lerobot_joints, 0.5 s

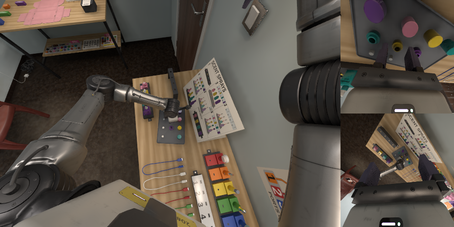R joints 106 -6 -62 41 75 -107 47, 640 44 591, 22 10 -97, 0 -99 -10, 94. L joints 64 31 -100 102 62 -73 21, 434 110 46, 0 0 -100, -83 -56 0, 42. Torso joints 387. Base. Head 24 69. Camera 211 23 750, 33 15 -93, 40 -91 0
{"right_j1.pos": 106.4, "right_j2.pos": -6.1, "right_j3.pos": -61.9, "right_j4.pos": 40.9, "right_j5.pos": 74.8, "right_j6.pos": -106.6, "right_j7.pos": 47.0, "right_grip.pos": 100, "left_j1.pos": 63.6, "left_j2.pos": 31.2, "left_j3.pos": -100.3, "left_j4.pos": 101.8, "left_j5.pos": 61.5, "left_j6.pos": -72.6, "left_j7.pos": 21.2, "left_grip.pos": 44, "t1.pos": 387.2, "forward.pos": 0.0, "left.pos": 0.0, "turn_left.pos": 0.0, "pan.pos": 23.8, "tilt.pos": 68.8}

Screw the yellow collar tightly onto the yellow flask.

{"right_j1.pos": 106.4, "right_j2.pos": -6.1, "right_j3.pos": -61.9, "right_j4.pos": 40.8, "right_j5.pos": 74.8, "right_j6.pos": -106.6, "right_j7.pos": 47.0, "right_grip.pos": 100, "left_j1.pos": 61.3, "left_j2.pos": 30.2, "left_j3.pos": -100.8, "left_j4.pos": 98.3, "left_j5.pos": 60.4, "left_j6.pos": -70.3, "left_j7.pos": 19.7, "left_grip.pos": 44, "t1.pos": 387.2, "forward.pos": -0.2, "left.pos": -0.1, "turn_left.pos": 0.0, "pan.pos": 23.8, "tilt.pos": 68.8}
